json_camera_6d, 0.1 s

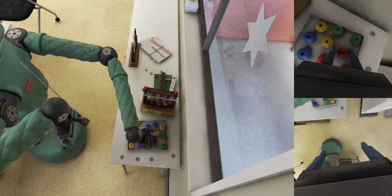R -314 143 872, -3 49 87, 10 87 -49, 110. L 45 262 1233, 54 32 78, 18 86 -48, 41. Base. Camera 1221, 3 -49 -87
{"right": {"position": [-0.314, 0.143, 0.872], "rotation": [0.995, -0.072, 0.073, 0.099, 0.867, -0.488], "gripper": 0.110}, "left": {"position": [0.045, 0.262, 1.233], "rotation": [0.820, -0.403, -0.407, 0.182, 0.857, -0.481], "gripper": 0.041}, "base": [0.000, 0.000, 0.000]}

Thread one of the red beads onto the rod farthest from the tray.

{"right": {"position": [-0.314, 0.143, 0.872], "rotation": [0.995, -0.072, 0.074, 0.099, 0.867, -0.488], "gripper": 0.110}, "left": {"position": [0.045, 0.263, 1.234], "rotation": [0.820, -0.403, -0.408, 0.182, 0.858, -0.481], "gripper": 0.001}, "base": [0.000, 0.000, 0.000]}
